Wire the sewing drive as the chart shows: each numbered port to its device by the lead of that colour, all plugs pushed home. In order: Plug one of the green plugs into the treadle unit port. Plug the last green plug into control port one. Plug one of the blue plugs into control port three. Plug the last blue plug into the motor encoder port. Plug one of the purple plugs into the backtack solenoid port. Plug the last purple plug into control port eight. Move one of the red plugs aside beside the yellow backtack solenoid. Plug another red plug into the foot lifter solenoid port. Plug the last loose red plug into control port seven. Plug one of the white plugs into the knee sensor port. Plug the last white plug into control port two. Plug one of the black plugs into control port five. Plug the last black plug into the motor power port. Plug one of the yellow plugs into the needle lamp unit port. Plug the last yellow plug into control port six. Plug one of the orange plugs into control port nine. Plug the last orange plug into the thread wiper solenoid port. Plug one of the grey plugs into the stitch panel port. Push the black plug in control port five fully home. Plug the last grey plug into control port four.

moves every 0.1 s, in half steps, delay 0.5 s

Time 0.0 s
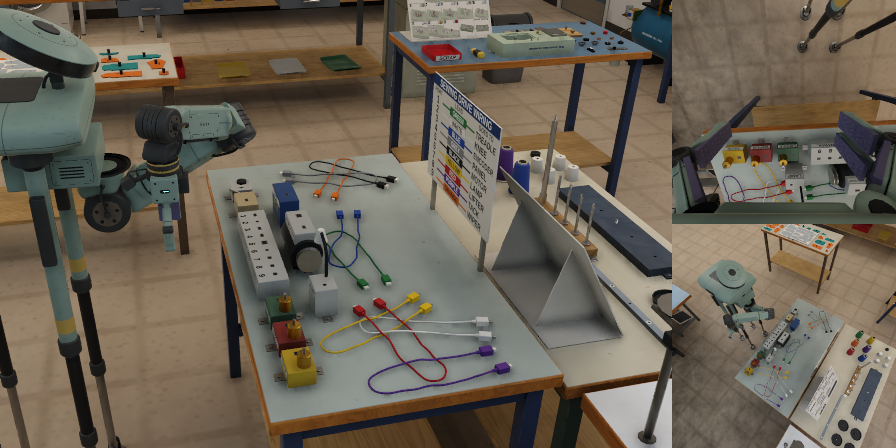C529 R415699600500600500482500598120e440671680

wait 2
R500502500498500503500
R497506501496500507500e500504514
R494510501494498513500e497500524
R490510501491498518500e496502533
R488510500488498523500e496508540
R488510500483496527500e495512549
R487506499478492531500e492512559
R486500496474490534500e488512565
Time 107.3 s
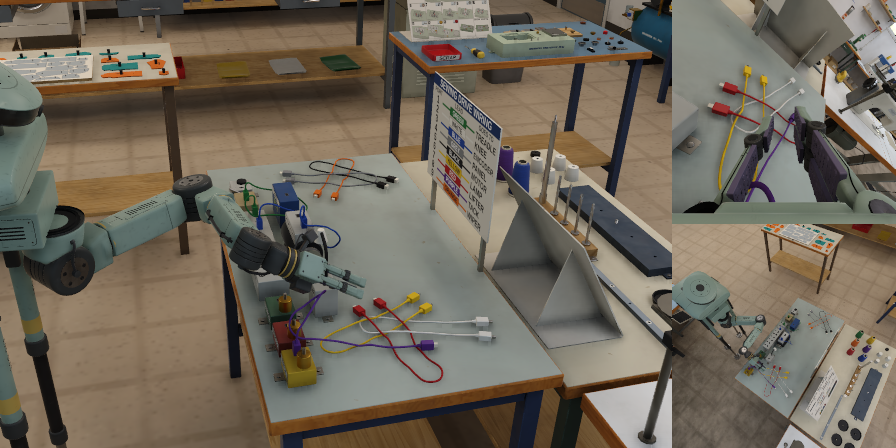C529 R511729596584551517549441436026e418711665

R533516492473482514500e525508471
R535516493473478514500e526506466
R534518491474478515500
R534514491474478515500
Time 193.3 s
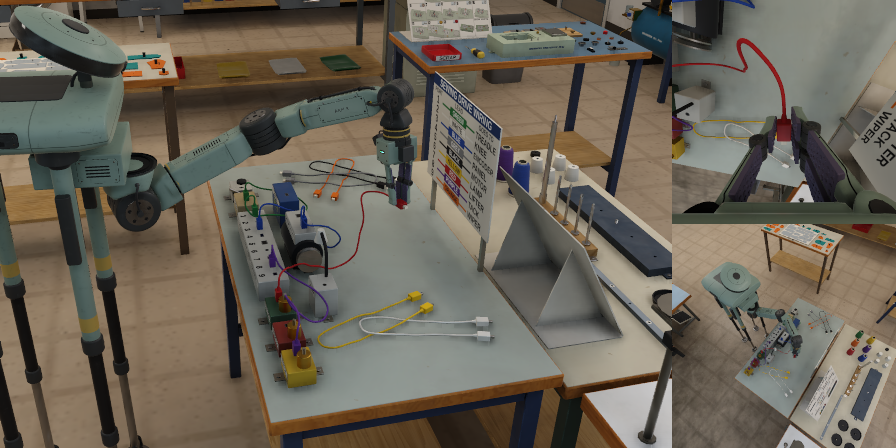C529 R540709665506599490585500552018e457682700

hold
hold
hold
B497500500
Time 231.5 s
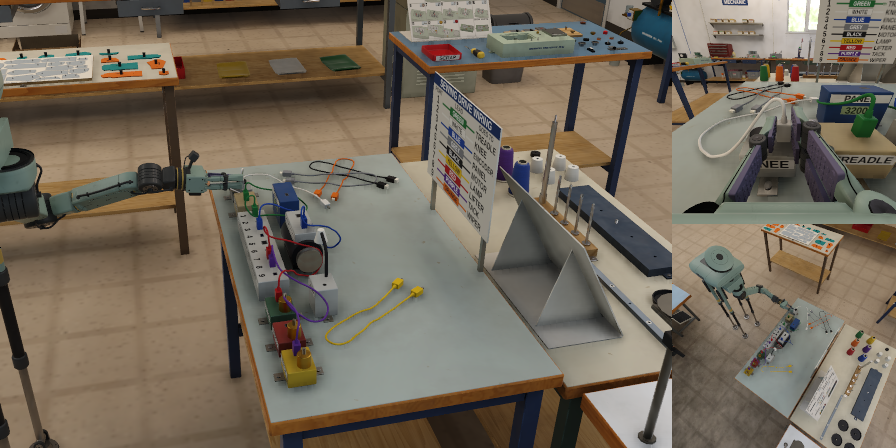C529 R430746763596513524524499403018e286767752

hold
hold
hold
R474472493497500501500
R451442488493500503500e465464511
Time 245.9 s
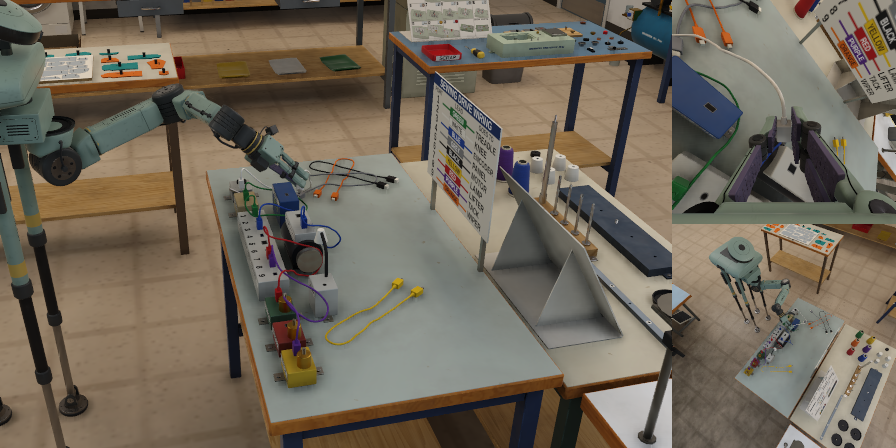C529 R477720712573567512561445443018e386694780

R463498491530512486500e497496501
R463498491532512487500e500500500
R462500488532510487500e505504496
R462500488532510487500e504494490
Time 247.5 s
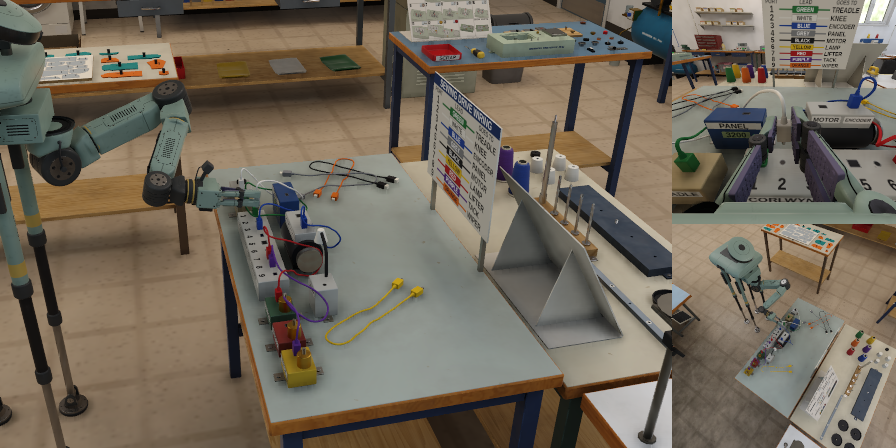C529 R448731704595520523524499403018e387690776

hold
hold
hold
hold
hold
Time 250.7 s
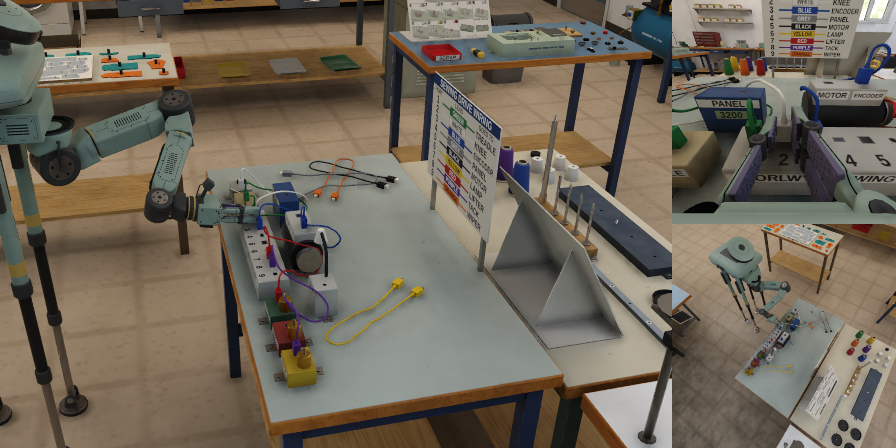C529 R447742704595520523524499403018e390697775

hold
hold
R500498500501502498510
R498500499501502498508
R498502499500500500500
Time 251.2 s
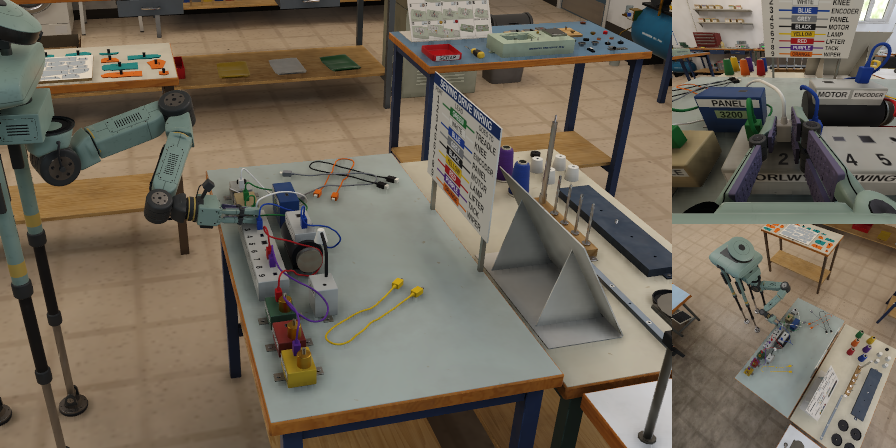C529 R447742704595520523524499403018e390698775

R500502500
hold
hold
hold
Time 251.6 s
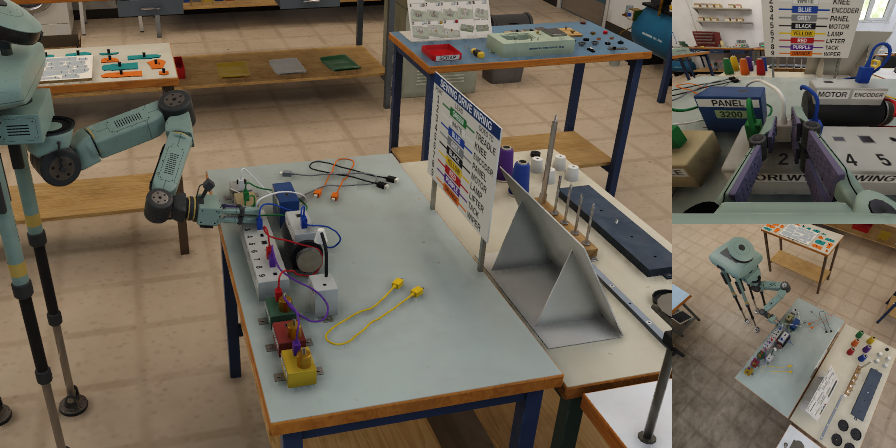C529 R447742704595520523523499403019e390697775

hold
R474474493497500501500
R452446487492498502500
R460426489483496504500e488476509
R484420495474496507500
R497418501471494508500
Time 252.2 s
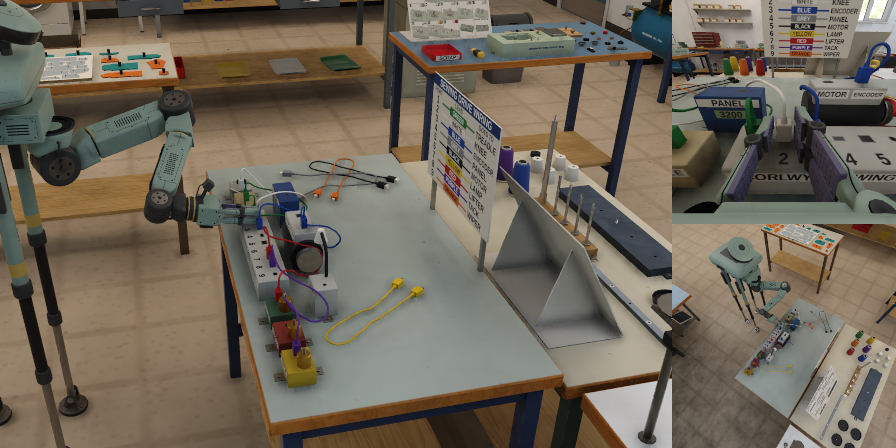C529 R447742704595520523523499403026e390697775

R499424502471494508500
R500454500481496505500
hold
hold
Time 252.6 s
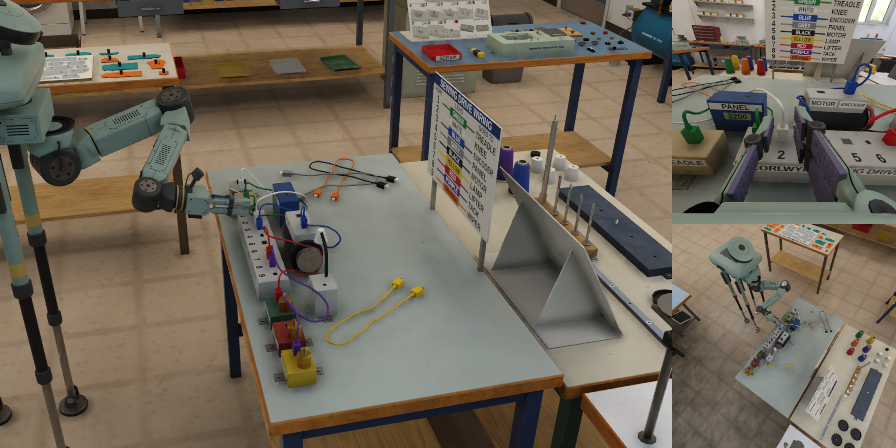C529 R440732702595523522524493403026e388694776

R500500500
B501500500
B507501500
B519502500
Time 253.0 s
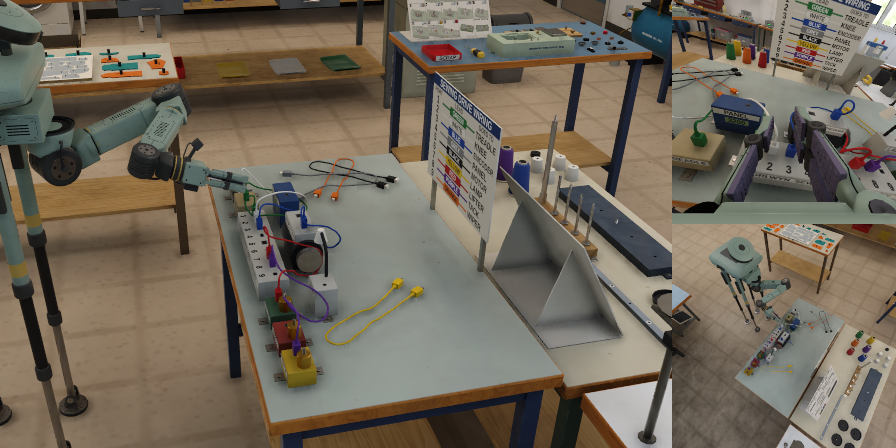C529 R440718702592533520529477407026e385694780

B533503500
B545503500
B553504500
B559505500
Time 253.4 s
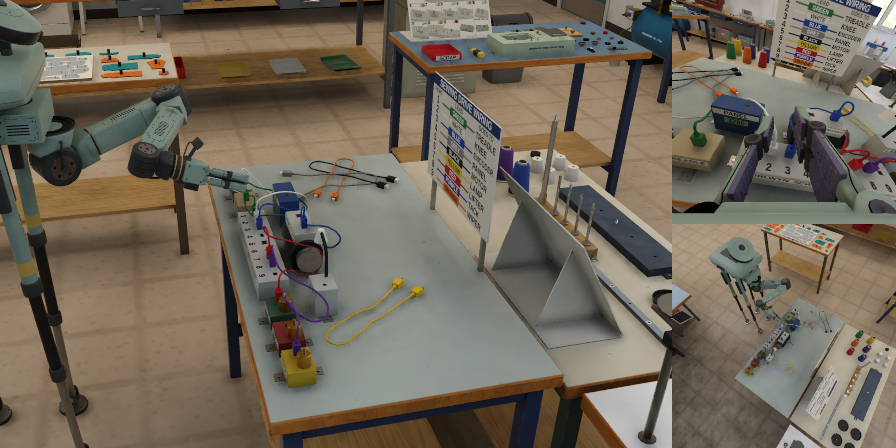C529 R440717703592532520529476407026e385694780

B562506500
B561505501
B557505501
B550504500
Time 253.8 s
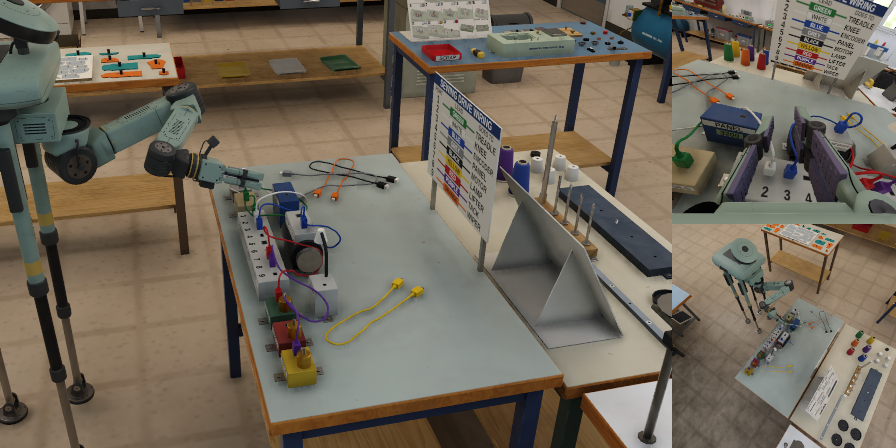C529 R452717706592532520529476407026e398694783

B540503500
B529502500
B515501500
hold
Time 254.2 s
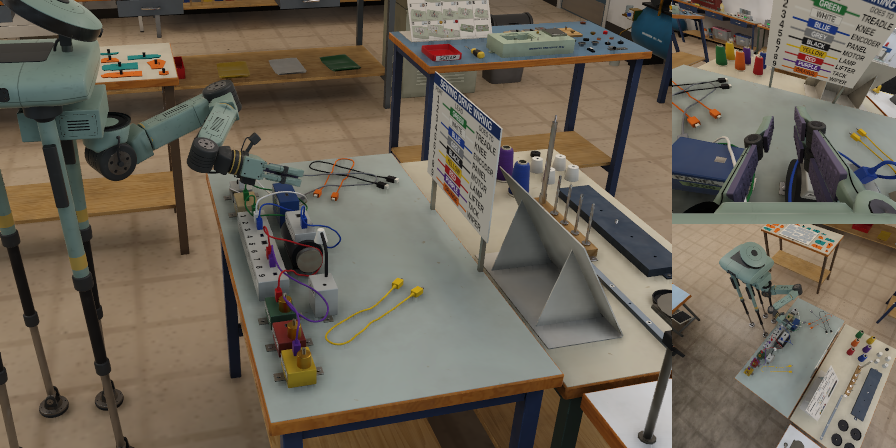C529 R478718712592533521529476407026e423694790

hold
hold
hold
hold
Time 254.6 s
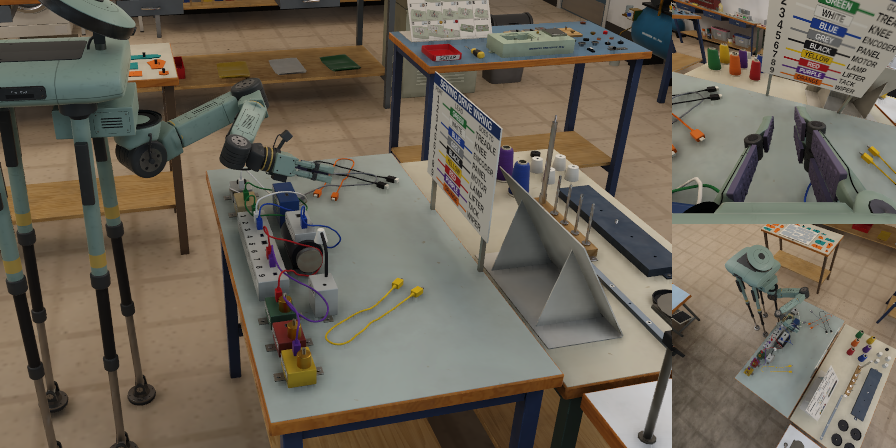C529 R496718717592533521529476407026e441694795

hold
R511510523486496508505
R524520548473492516500
R531524559467490519500
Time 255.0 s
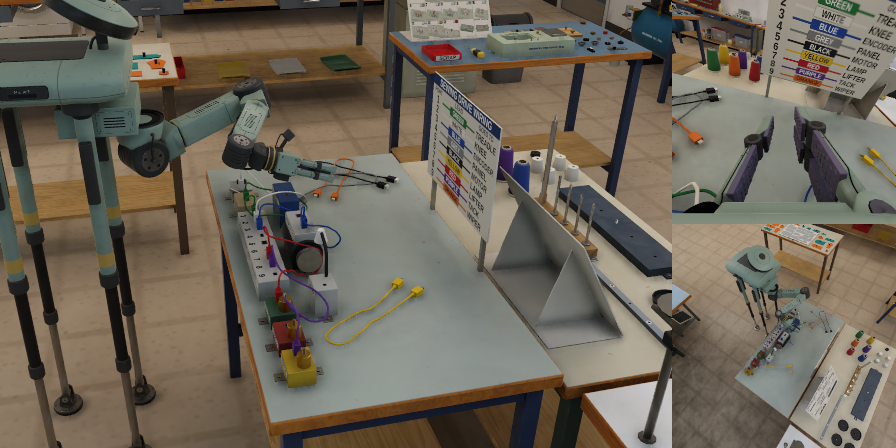C529 R497717717592532521529476407026e442694795

R530522558467490519500
R528522557470490519500
R527522555471488520500
R529522556471486520500
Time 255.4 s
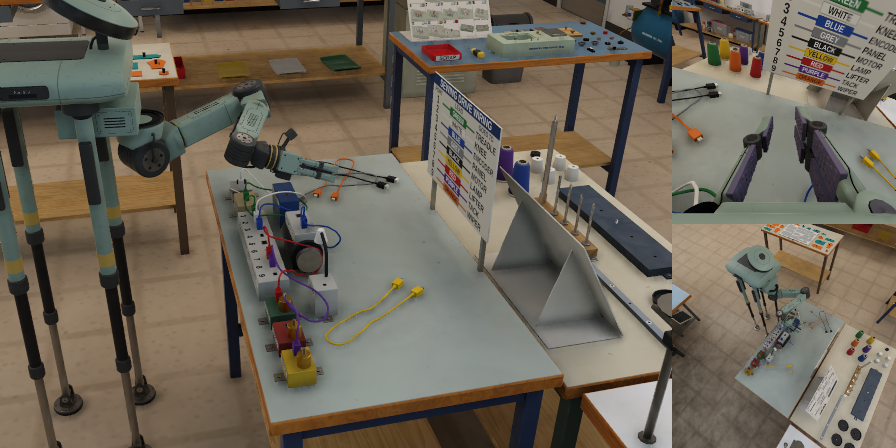C529 R498719720591537520532471410030e441695797

R529522556471486520500
R529522556473484521500
R527522555473482521500
R527522555476482520500
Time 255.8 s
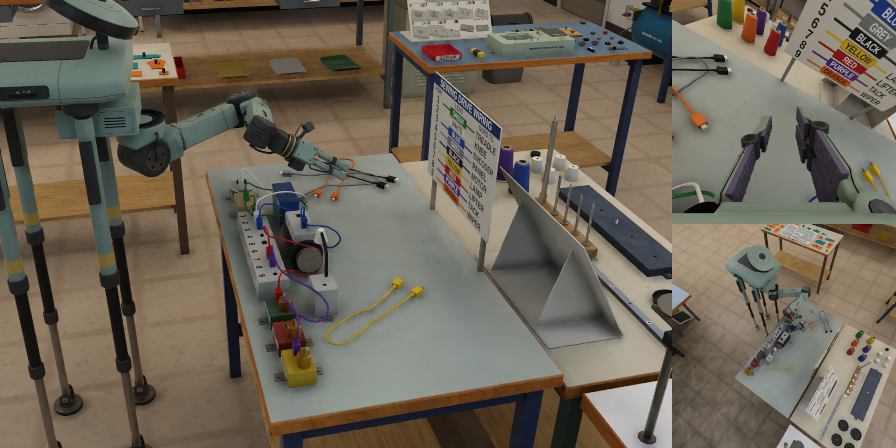C529 R505724733582555516544457421031e435707808

R527520555476482520500
R528522557476480523500e495510504
R526522556477478521500
R528520557479478522500
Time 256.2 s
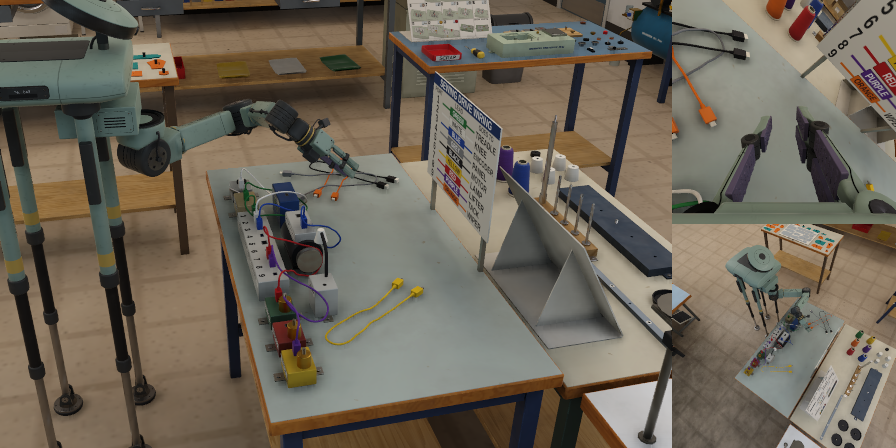C529 R512729745570570512560450437031e430716813

R527522555479478522500
R527520555481476523500
R527520555484476523500
R527520555484478523500
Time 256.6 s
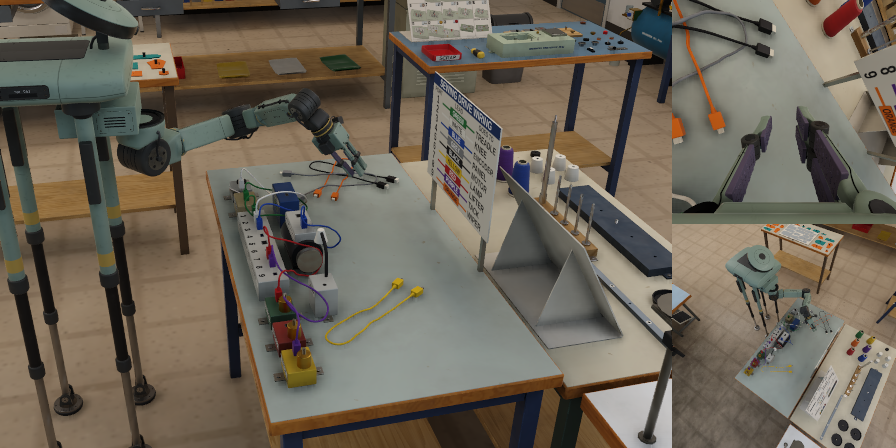C529 R518733757556582507576452456031e429720814

R528522557485476524500
R528522557487474525500
R527520555487474525500
R529520556490474524500
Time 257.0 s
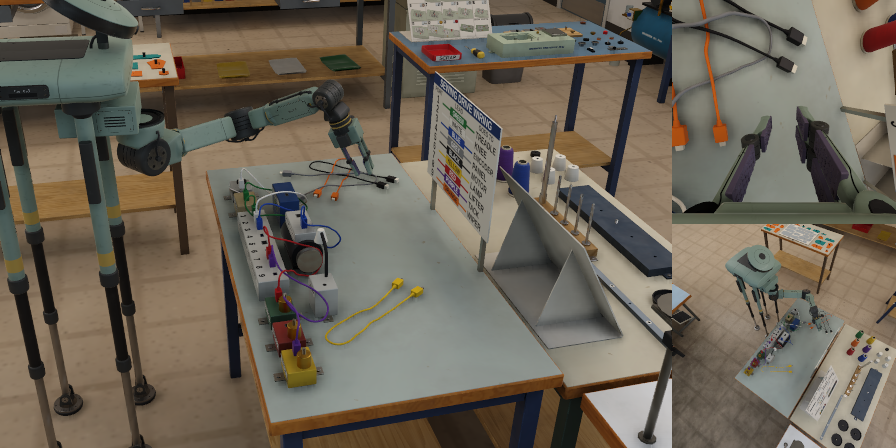C529 R524738769540592502589462477031e431722812

R527518552491468523500
R516510531491440515500
R505502510492408509500e506490490
R500500500493396507500
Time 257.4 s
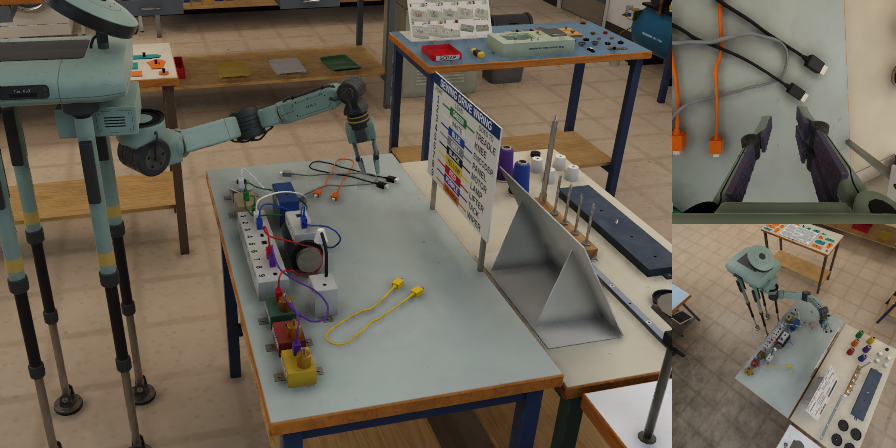C529 R530743781522598496598478498031e436720807

R499498502491398506500
R500500500495438504500
R500500500499478502500
hold
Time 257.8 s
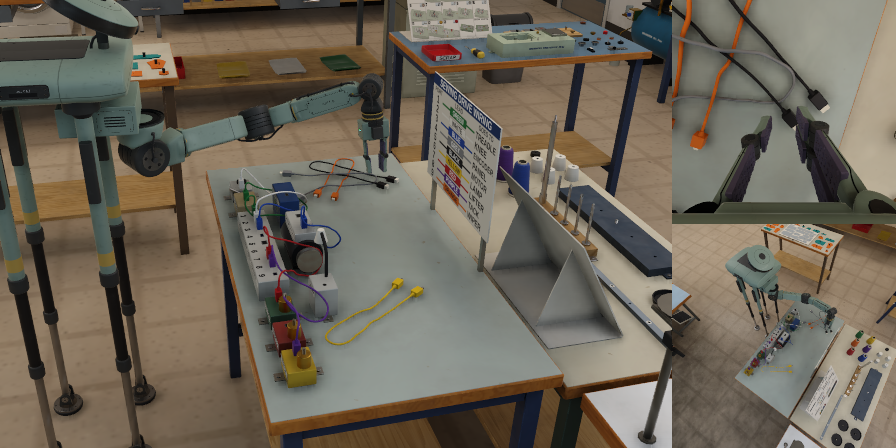C529 R534746789509599492594494535031e444715798

hold
hold
hold
hold
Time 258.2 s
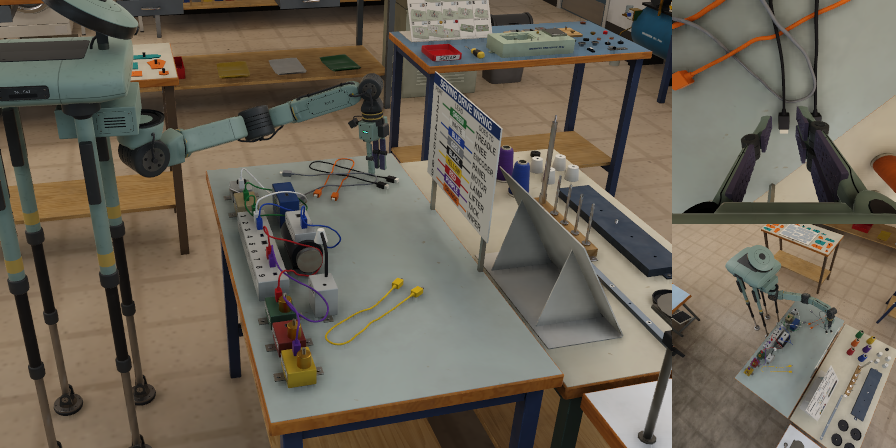C529 R534746789509599493559500581031e444715798

R498500499
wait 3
R509524494499502497500
R517546487499504497500
R514552490
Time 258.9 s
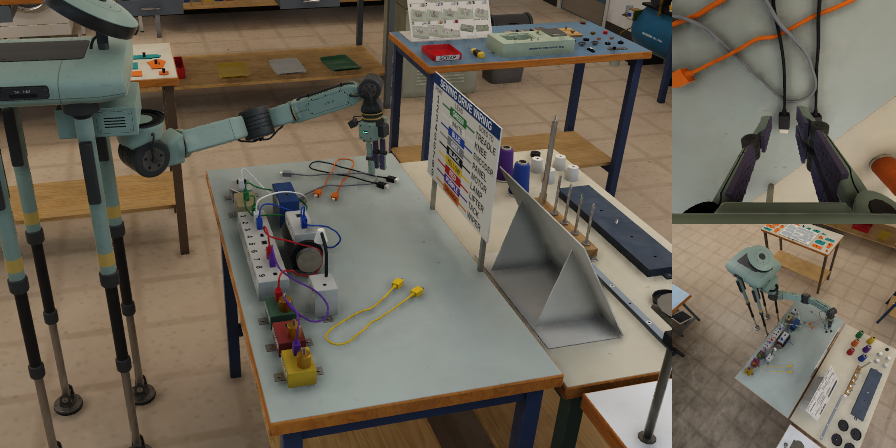C529 R534746789509599493559500581031e444715798

R505538496
R500524500
R502514501
R502508501
hold
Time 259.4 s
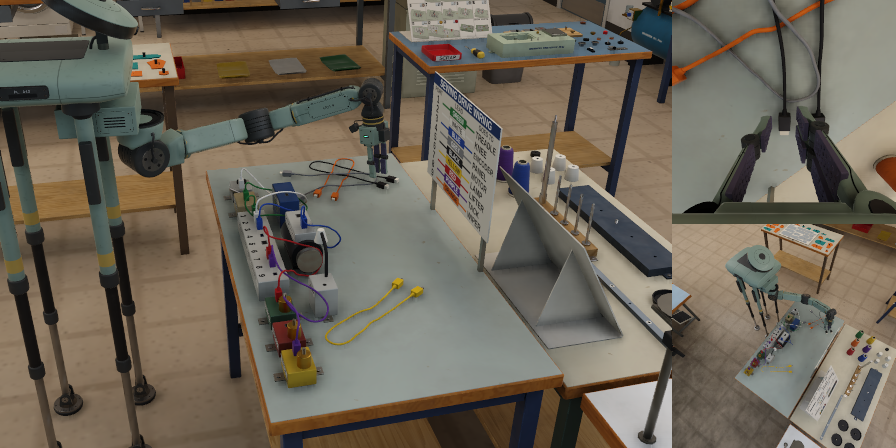C529 R536750788510599493560500580031e444718797

R500502500498500499481
hold
hold
hold
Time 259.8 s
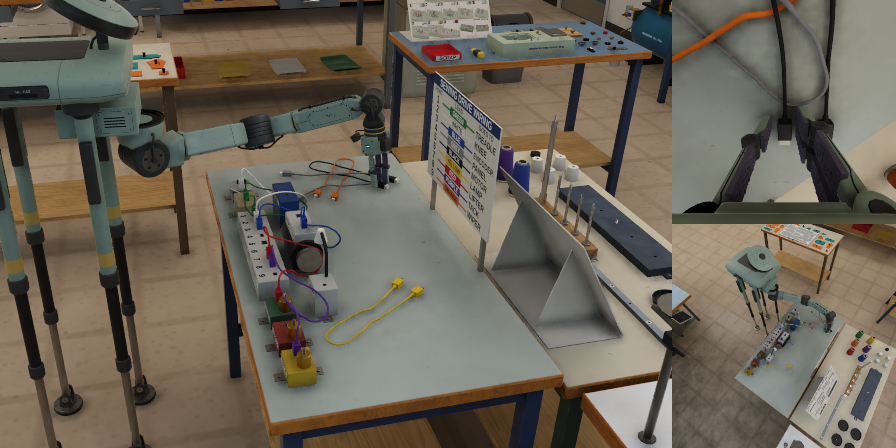C529 R537757787510599493560500580031e444721797

hold
hold
hold
hold
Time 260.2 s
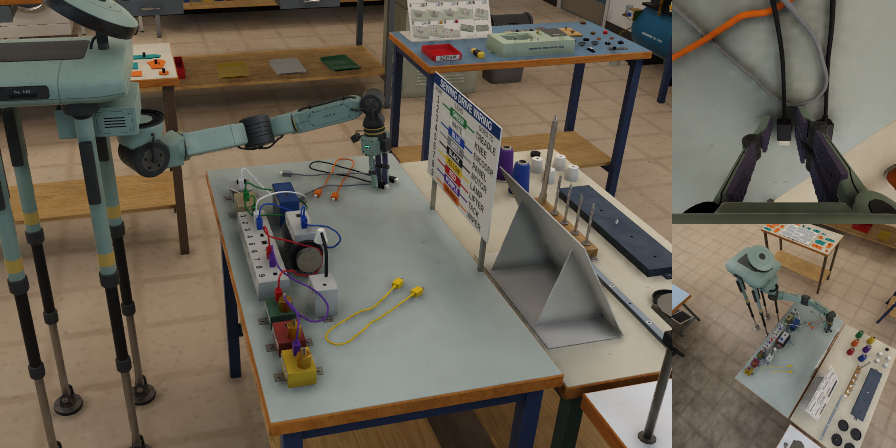C529 R537757788510599493560500580027e444722798

R498498499500500500490
R498482499
R500462500
R500448500
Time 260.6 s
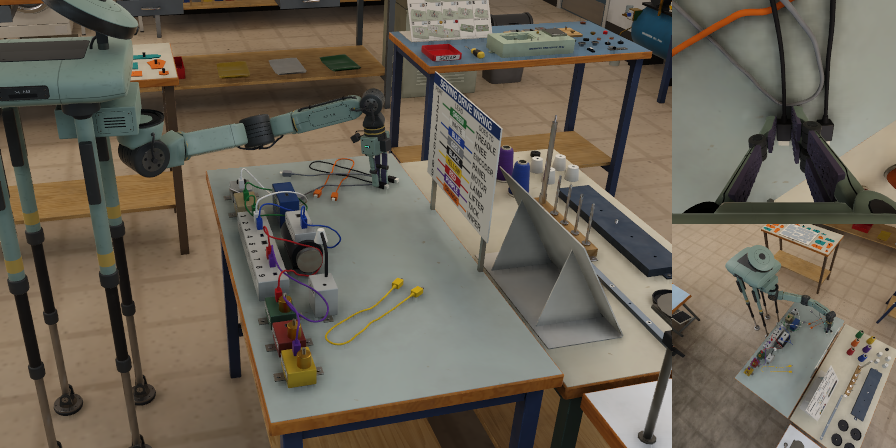C529 R537757788510599492560500580018e444722798

R500444500
R500442500e506458490
R500446500e507458488
R500466500e505474492
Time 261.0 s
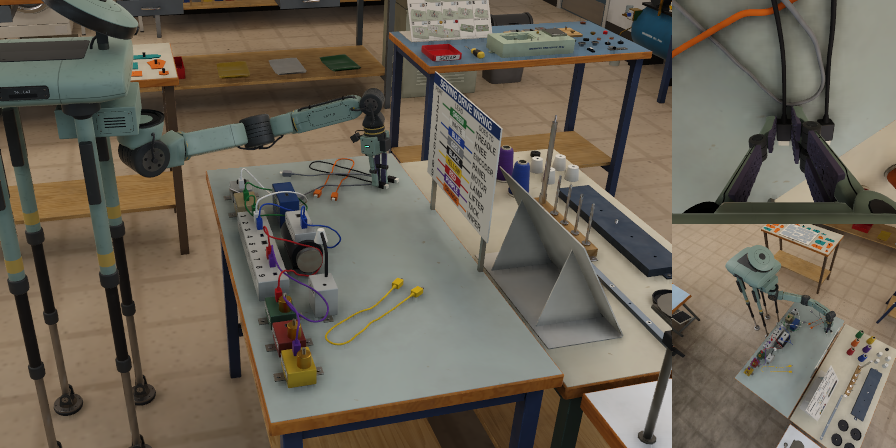C529 R536755787510599492560500580018e444721798

hold
hold
hold
hold
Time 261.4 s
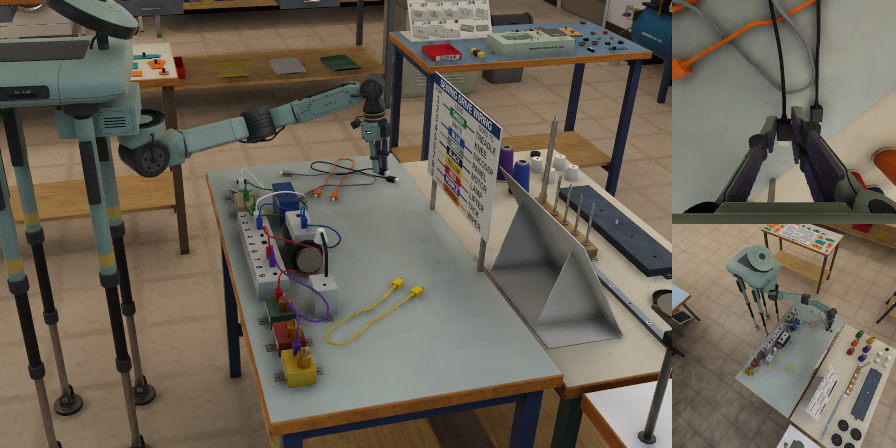C529 R536744787510599492560500580018e445714796

R496458500505510489500
R493414500509520477500
R490392501512522472500
R490394501512522472500e468464532
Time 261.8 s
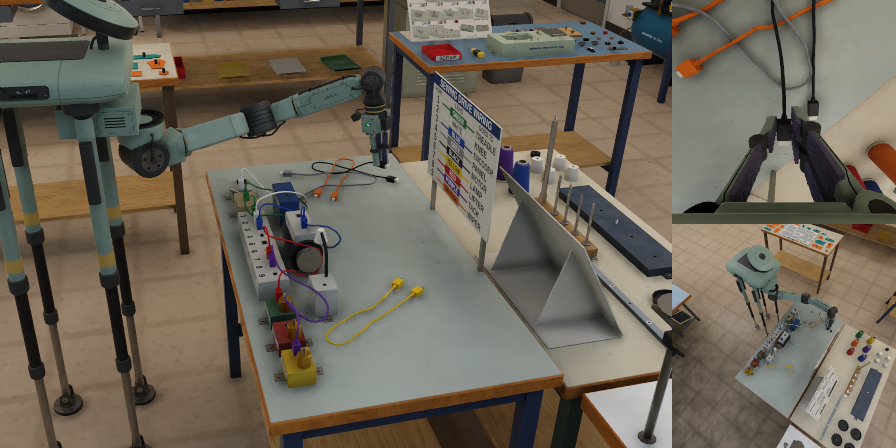C529 R536739787510599492560500580018e446711795

R491398499514524473500
R489394498516524475500
R489392498518522476500
R491396499518522476500
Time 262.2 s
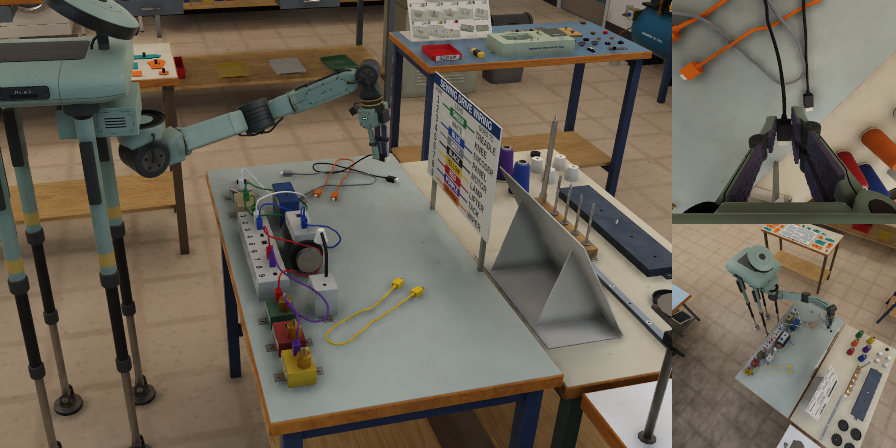C529 R536731787518598495565492575018e443709798

R492392497520522475500e477452507
R493390493520522475500e476448504
R494390491522520476500
R497390489524520477500
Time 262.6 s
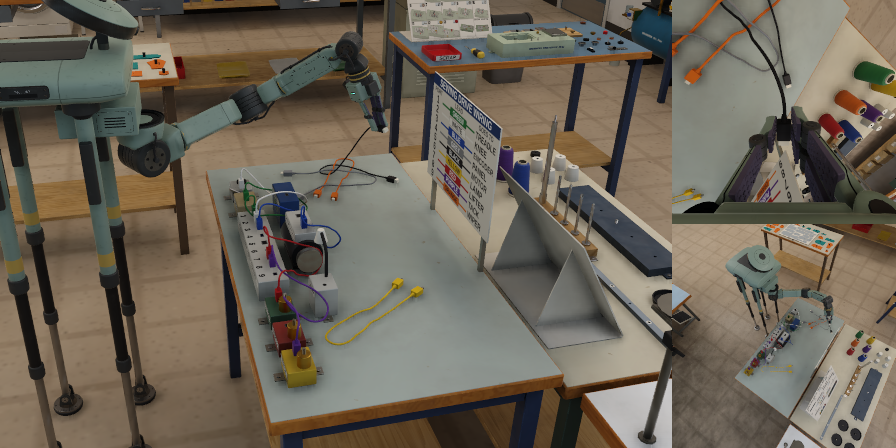C529 R534707787537593500573470561018e437701804

R498392485524520480500
R501390479524520480500
R504390474525518478500e488444474
R506396471527516479500
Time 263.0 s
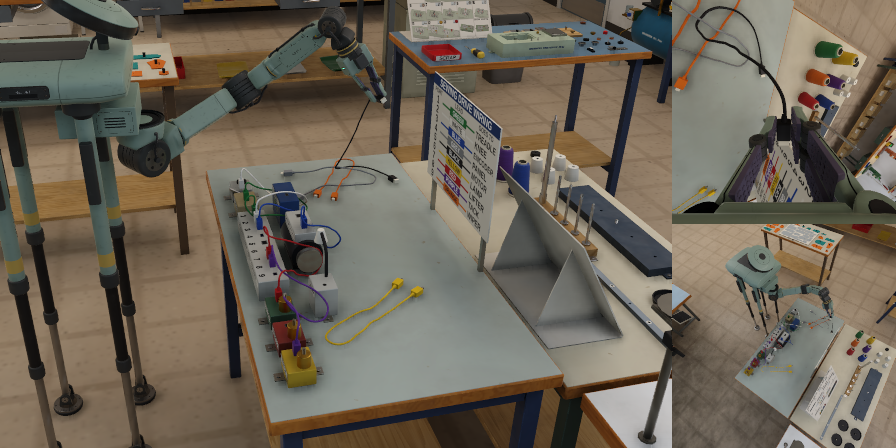C529 R532684787554584505575449543018e433691805

R508396468527516479500e504454460
R509396463528516482500e519470446
R512398458528514482500e529476434
R517404449529512483500e530478425
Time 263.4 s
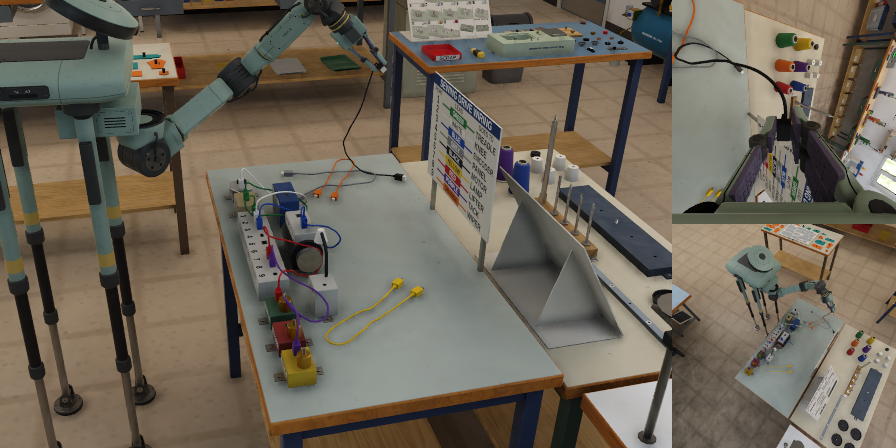C529 R531660783568573510570432521018e431680801

R523422437529510483500e533486424
R528444421531510484500e536500426
R534486411534512483500e542528455
R533528412533510485500e539552491
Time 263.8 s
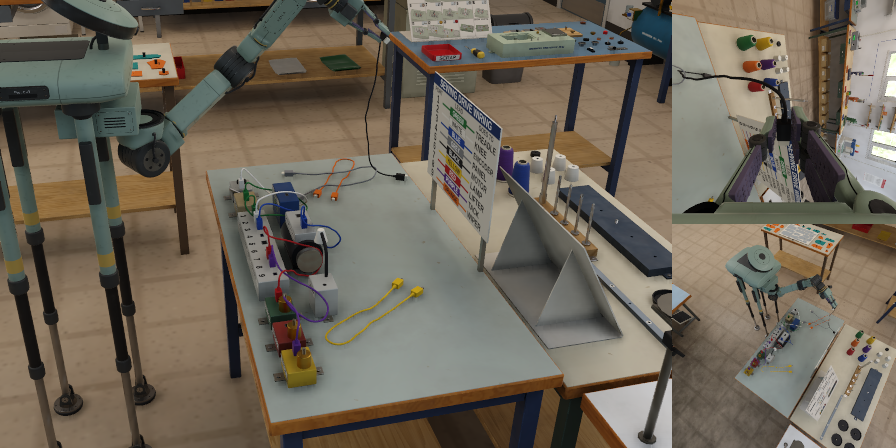C529 R533637776579560513561421498018e431670792

R529568431532510487500
R522590450531510488500
R513602471529508492500
R508608484529508495500
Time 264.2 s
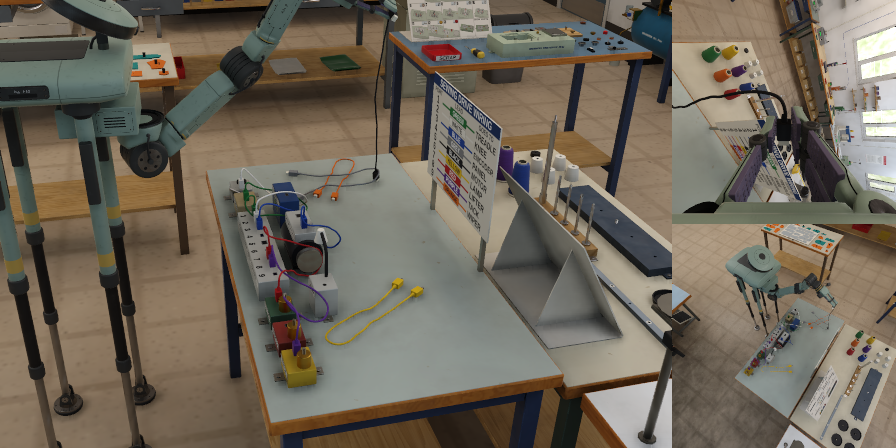C529 R537620763587547517550417475018e438666775

R505610492529508495500
R504612498529506495500
R503612499528504496500e486566553
R502608501528504496500
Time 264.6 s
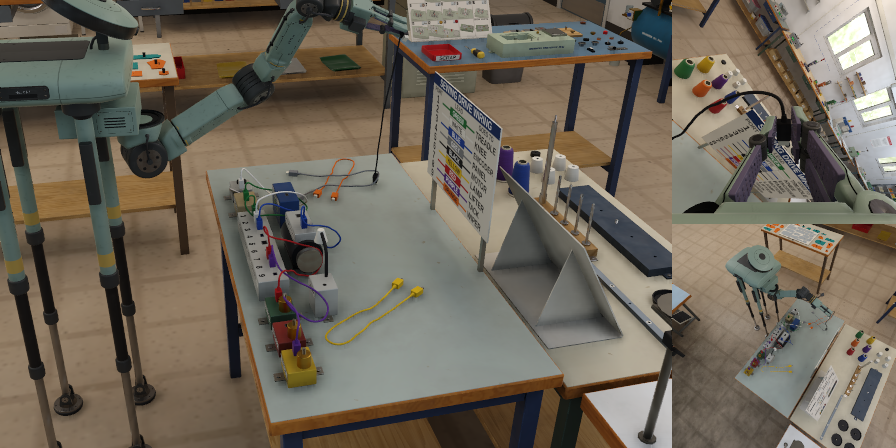C529 R542632747592532521538421452018e445680778

R500612500530504497500
R502612501531504500500
R502608501528504504500
R500600500526504504500
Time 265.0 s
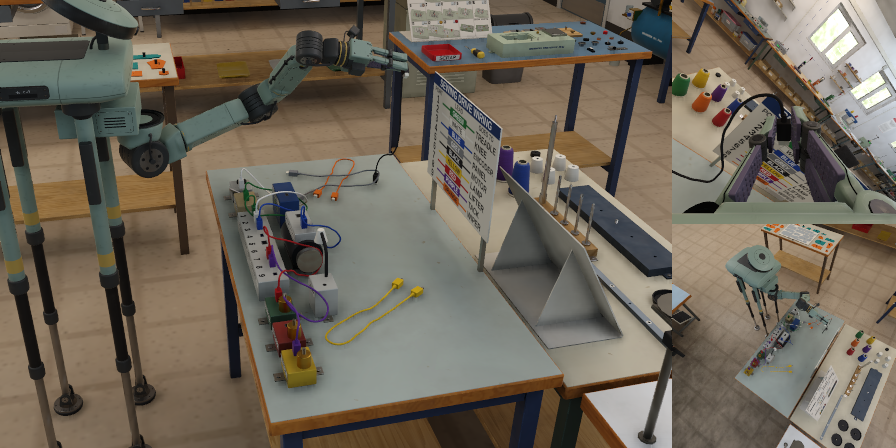C529 R543655744595522522531432433018e446698790

R500564500515502502500
R500524500
hold
R500498500500500500500
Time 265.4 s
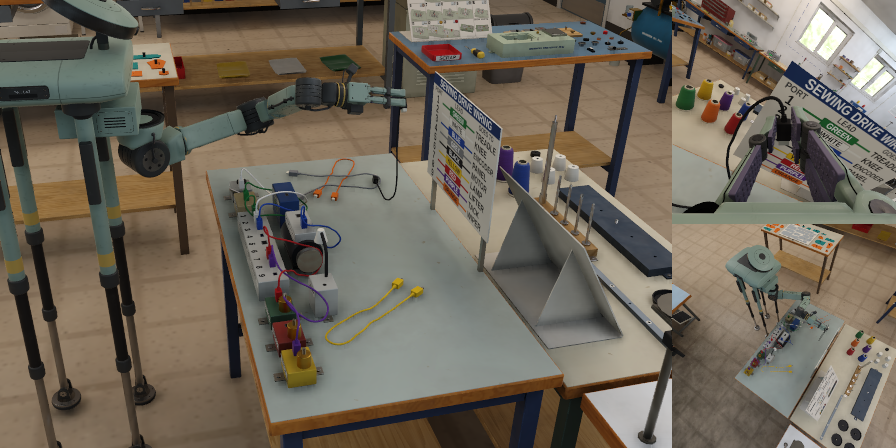C529 R544679744596514523527448419018e442711799

hold
B498499500
B492495500
B483489500
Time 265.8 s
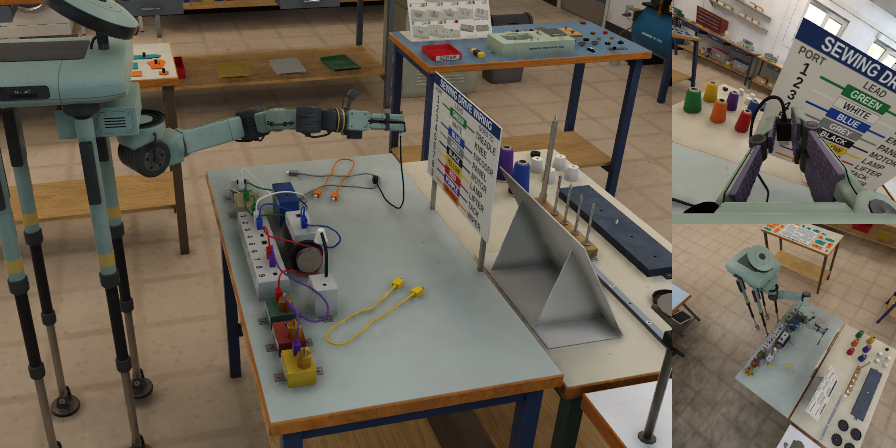C529 R544693744597513523526459413018e440717803

R497496498 B474483500
B465477500
B458472499
B452468499
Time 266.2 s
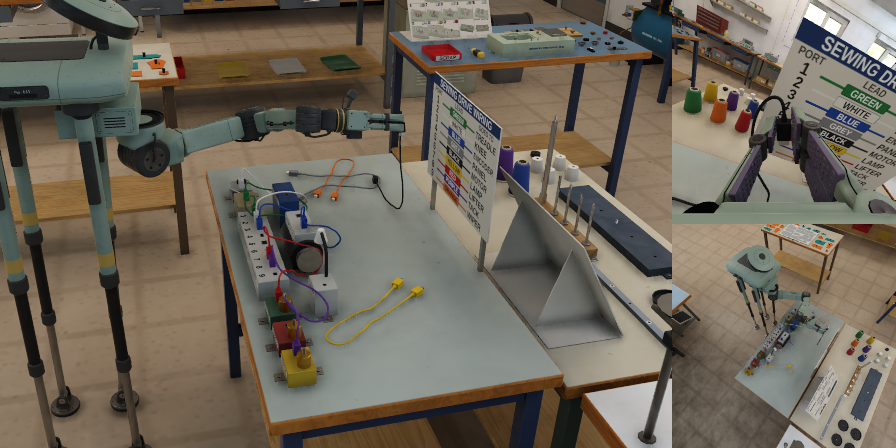C529 R543693744596513523526459413018e440717802

B448466500
B445464500
B444463500
B447465499
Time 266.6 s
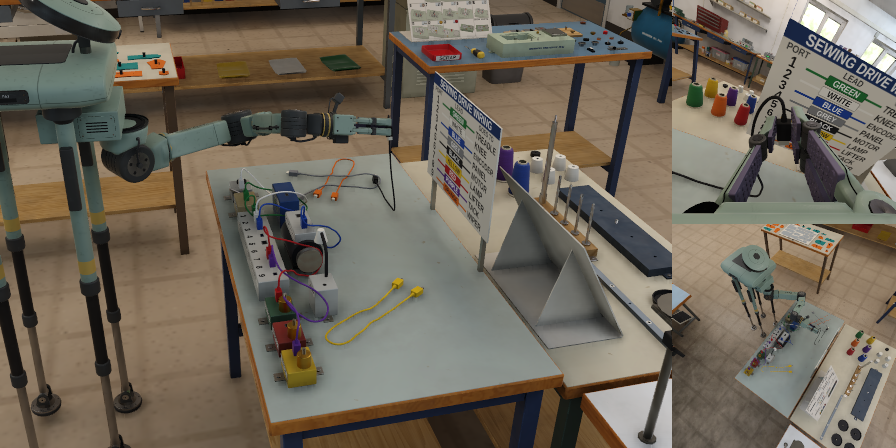C529 R532693734597513523526459413018e431717794

B449466499
B455470500
B461474500
B468480500
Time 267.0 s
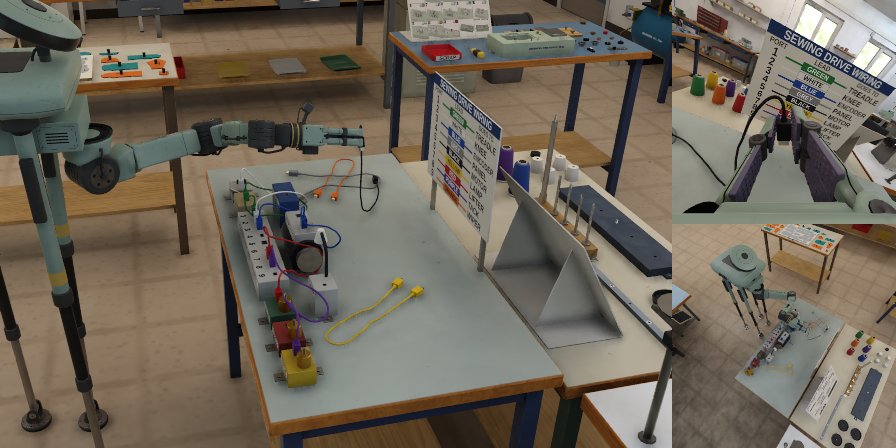C529 R512693715597512523526459413018e411717776

B477485500
B487491500
hold
hold
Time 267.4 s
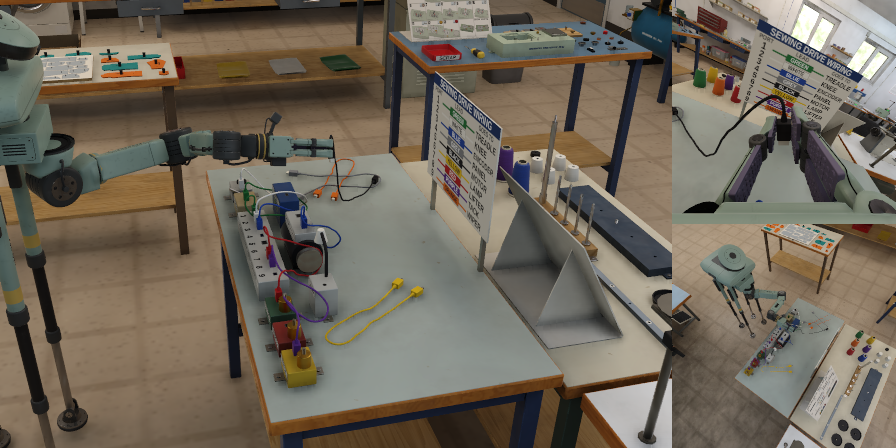C529 R493693697597512523526459413018e392717758

hold
hold
hold
hold
